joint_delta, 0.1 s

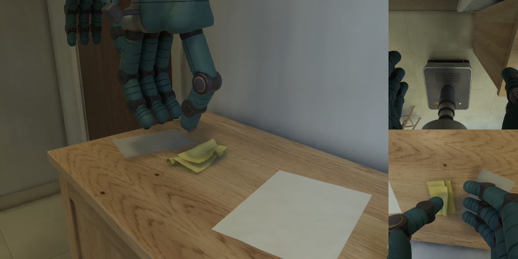R joints 19 40 -11 105 -24 28 -107, 596 -477 92, 1 0 -100, -18 98 -1, 40, tips 0 -36 232, 37 32 234, 0 33 234, -37 32 234. L joints -34 52 -18 99 -8 39 118, 650 -60 186, 0 0 -100, 0 -100 0, 202, tips 0 120 232, 37 -117 234, 0 -117 234, -37 -117 234. Torso joints 190. Camera 252 -995 279, 57 75 -34, 80 -61 -2

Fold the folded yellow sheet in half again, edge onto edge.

R502497500504499499499501t500499500i500502500m500501500r500502500 L500499500501500499500500
